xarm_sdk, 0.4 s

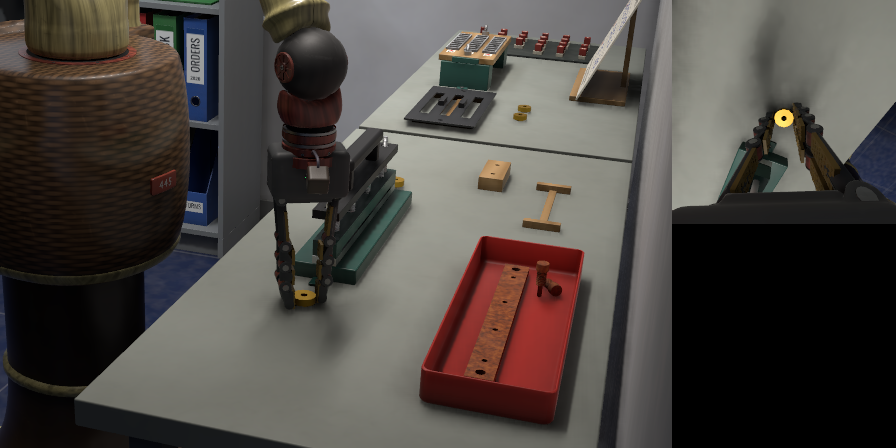R 599 -228 24, 1 -1 -100, -75 -66 0, 28. Base. Camera 1203 -1258 574, -45 82 -36, 87 49 5
arm.set_servo_cartesian([599.4, -228.2, 24.2, -179.8, -0.6, -49.0])
arm.set_gripper_position(183)
base.move(0.0, 0.0, 0.0)

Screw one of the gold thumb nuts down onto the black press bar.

arm.set_servo_cartesian([599.5, -228.2, 28.6, -179.9, -0.5, -49.0])
arm.set_gripper_position(113)
base.move(0.0, -0.1, 0.0)
